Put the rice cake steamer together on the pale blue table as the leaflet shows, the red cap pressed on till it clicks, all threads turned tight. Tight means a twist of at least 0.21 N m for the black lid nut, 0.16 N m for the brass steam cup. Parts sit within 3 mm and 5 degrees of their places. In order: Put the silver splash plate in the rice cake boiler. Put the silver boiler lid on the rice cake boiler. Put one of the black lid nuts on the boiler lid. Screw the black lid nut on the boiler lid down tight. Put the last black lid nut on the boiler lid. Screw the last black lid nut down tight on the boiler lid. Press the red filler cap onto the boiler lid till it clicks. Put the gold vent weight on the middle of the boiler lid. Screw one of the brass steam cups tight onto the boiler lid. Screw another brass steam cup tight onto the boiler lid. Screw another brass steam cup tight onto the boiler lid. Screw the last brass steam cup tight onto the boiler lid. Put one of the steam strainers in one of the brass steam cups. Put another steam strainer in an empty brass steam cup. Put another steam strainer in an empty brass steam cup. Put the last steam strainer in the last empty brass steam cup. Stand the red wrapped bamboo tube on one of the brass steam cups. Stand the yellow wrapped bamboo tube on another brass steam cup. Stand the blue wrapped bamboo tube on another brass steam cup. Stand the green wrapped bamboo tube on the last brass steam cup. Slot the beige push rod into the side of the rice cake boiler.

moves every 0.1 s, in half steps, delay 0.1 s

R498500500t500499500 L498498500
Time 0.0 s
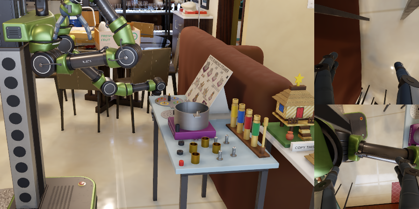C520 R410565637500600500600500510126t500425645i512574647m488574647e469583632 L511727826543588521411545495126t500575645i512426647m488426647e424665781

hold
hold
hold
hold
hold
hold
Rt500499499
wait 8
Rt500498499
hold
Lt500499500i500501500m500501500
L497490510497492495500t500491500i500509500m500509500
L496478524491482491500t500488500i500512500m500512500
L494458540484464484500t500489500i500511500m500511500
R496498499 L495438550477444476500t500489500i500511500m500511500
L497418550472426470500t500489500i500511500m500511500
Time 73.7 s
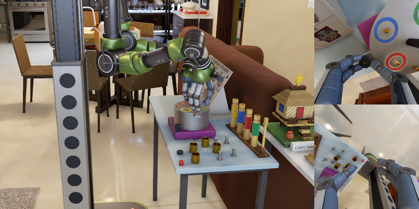C520 R541609553500600500437500423050t500466645i512533647m488533647e459578582 L539648689501600503466503406015t500515644i512481646m488485645e460578692

hold
L502498498500510500500
L504498499500522500500
L504498499500530500500
L504498499500532498500
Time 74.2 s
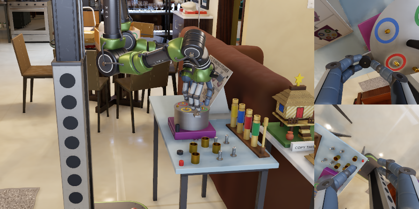C520 R541609553500600500437500423050t500466645i512533647m488533647e459578582 L539648689501600503461503408015t500516644i512481646m488485645e461578692

L504498499500524498500
hold
L504496499500508500500
hold
hold
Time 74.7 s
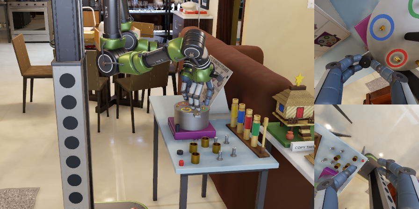C520 R541609553500600500437500423050t500466645i512533647m488533647e459578582 L539648689502600503451503413015t500516644i512481646m488485645e462578692

hold
L498500500500500500500
hold
hold
hold
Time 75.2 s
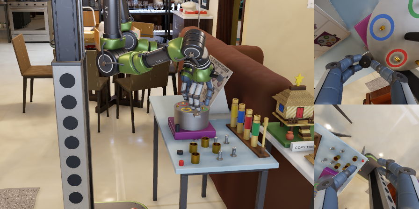C520 R541609553500600500437500423050t500466645i512533647m488533647e459578582 L538648689501600503451503413015t500516644i512481646m488485645e462578692

L498498500500500500500
Lt500479490i500523490m500515494
hold
hold
R499490510500498500500t500501500i500499500m500499500 L500498498500506498500t500485494i500516494m500511496
R500486524500496500500 L504498499500508498500t500495499i500505499m500503499
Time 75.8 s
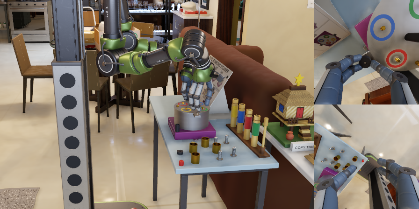C520 R541609553500600500437500423050t500466645i512533647m488533647e459578582 L539648689501600503452503412015t500516644i512481646m488485645e462578692

R498502544500492500500 L504498499500508498500t500501500i500499500m500499500
R493530562500490500500 L504498499t500502500i500498500m500498500
R485562575500488500500 Lt500503500i500497500m500497500
R477586584498488500500 L504496499t500504500i500496500m500495500
R471600585498488500500 L502482498500496500500t500508500i500495499m500492500
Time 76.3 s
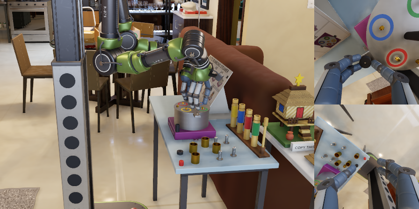C520 R540614564500600499441499419048t500467645i512532647m488532647e452578585 L539648689502600503449504414022t500519645i512478647m488481646e462578692

R468606582498488500500 L498462502500488500500t500507501i500497500m500492501
R466610580500488500500 L492436511500470500500i500498500
R464612578500488500500 L488418525498452500500m500498501
R464614578500490500500 L485408534498438500500t500501500
R465614576500490500500 L484406540498428500500m500501500
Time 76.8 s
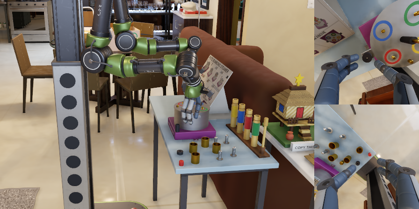C520 R534637581499600498449497414048t500467645i512532647m488532647e441576585 L539637691502600503466503406036t500526645i512474646m488473647e458578692

R467614574498488500500 L484408542498424500500
R467616570500488500500 L485410544498422500500
R470612564500488498500 L483412544498420500500
R473602557500490498500 L483412544498420500500
R482582542500492498500 L483412546498422500500
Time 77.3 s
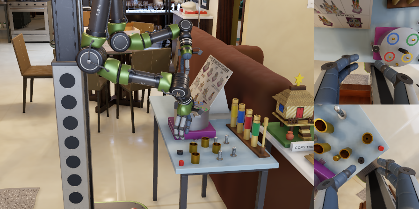C520 R528659594498600497455496411048t500467645i512532647m488532647e439575581 L536620699501600502515502401036t500527645i512474647m488474647e452578691

R488562529 L483410546498422500500
R496536514 L483412546498426500500
L481416544498434500500
R498504502 L484430538500448500500
R498500502500498500500 L488446529500462500500
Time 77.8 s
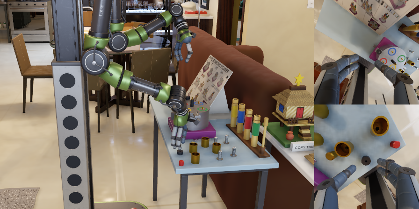C520 R526671600499600496458496409048t500467645i512532647m488532647e443576579 L533602709500600500564500423036t500527645i512474647m488474647e449578689

L491466517
hold
hold
hold
hold
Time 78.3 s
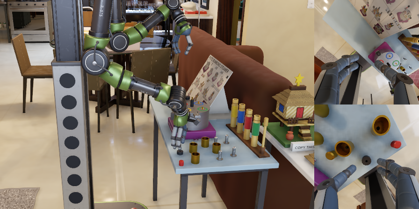C520 R526671601499600496459496409048t500467645i512532647m488532647e443576579 L532595713500600500576500435036t500527645i512474647m488474647e450578690

R500518498t500502500i500498500m500498500
R500536498t500509498i500493499m500493499
R500548498t500503500i500498500m500498500
R500546498t500510498i500492498m500492498
R498532498t500498501i500501500m500501500
hold
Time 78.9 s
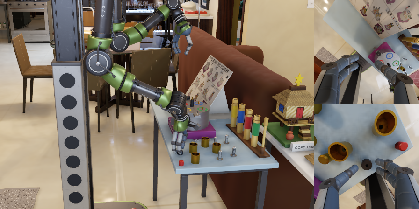C520 R526678600499600496459496409037t500473645i512528646m488528646e447577579 L532595713500600500576500435036t500527645i512474647m488474647e450578690

R498504500i500503501m500503501
hold
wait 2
R498500500
hold
hold
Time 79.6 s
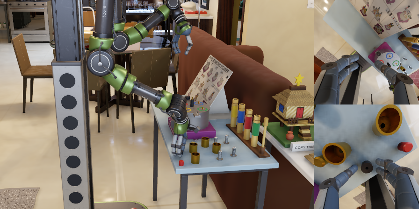C520 R527680600499600496459496409041t500471645i512529647m488529647e448577579 L532595713500600500576500435036t500527645i512474647m488474647e450578690

R498500500
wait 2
Rt500505500i500495500m500495500
R498500500500502500500
Rt500505500i500495500m500495500
Rt500505500i500495500m500495500
Rt500505500i500495500m500495500
R498500498t500505500i500495500m500495500
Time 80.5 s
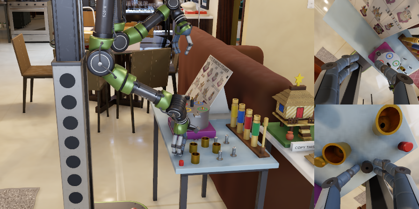C520 R526680600499600497458496409028t500477645i512522647m488522647e448577579 L532595713500600500576500435036t500527645i512474647m488474647e450578690

Rt500505500i500495500m500495500
R498500498500498500500t500505500i500495500m500495500
Rt500499500i500500499m500498500
Rt500506498i500496499m500496499
Rt500511495i500492497m500492497
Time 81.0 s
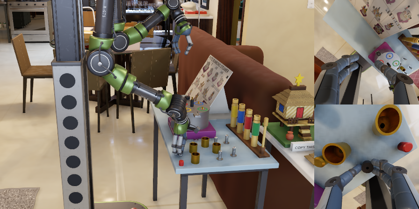C520 R527680600499600497459496409021t500480646i512519647m488518647e448577579 L532595713500600500576500435036t500527645i512474647m488474647e450578690

Rt500516494i500488496m500489496
Rm500489496
Rt500511496i500489496m500491496
R498490500500498500500t500508497i500491497m500492497
R498476502500494500500
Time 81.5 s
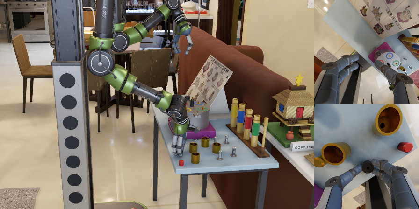C520 R526680600499600496459496409018t500483645i512519646m488517646e448577579 L532595713500600500576500435036t500527645i512474647m488474647e450578690

R499456504500482500500t500509497m500493498
R503438509500466500500
R510422518500448500500
R514410528502436502500t500510497m500492497
R521402537502430502500t500511496i500489497m500491497
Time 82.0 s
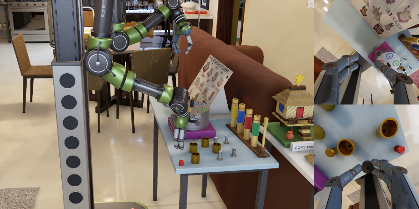C520 R527669602500600496479496402019t500482645i512518646m488517646e446577579 L532595713500600500576500435036t500527645i512474647m488474647e450578690

R525398548502426502500t500513495i500488496m500490496
R532398559500426502500t500514495m500489496
R536400570500428502500
R541404579500430502500i500488496
R544412587500432502500
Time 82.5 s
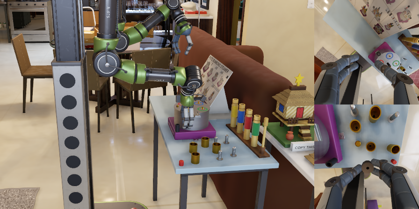C520 R534649614501600496531496405018t500482645i512518646m488517646e458578579 L532595713500600500576500435036t500527645i512474647m488474647e450578690

R547426594500434502500
R548446596500438502500
R544472587500444502500t500511496i500489496m500491497
R536500572500452502500t500508497i500491497m500493498
R523522550500462500500
